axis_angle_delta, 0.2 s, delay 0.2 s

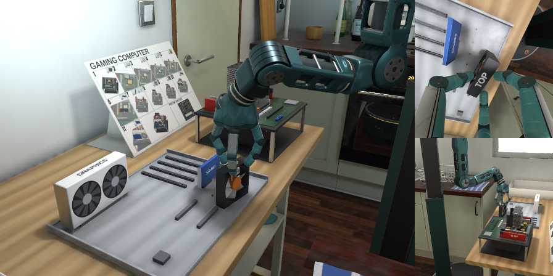R 366 40 108, 0 0 -100, -74 67 0, 43, tips 0 -31 153, 26 15 152, -26 15 152. Base. Camera 434 757 488, -1 -91 -41, -100 1 0

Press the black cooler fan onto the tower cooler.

position: 0.0 0.0 -0.6; rotation: 0.23 -0.93 -0.27 0.2; gripper: 3.8; thumb: 0.0 0.5 0.0; index: -0.4 -0.2 0.0; middle: 0.4 -0.2 0.0
base: 0.0 0.0 0.0
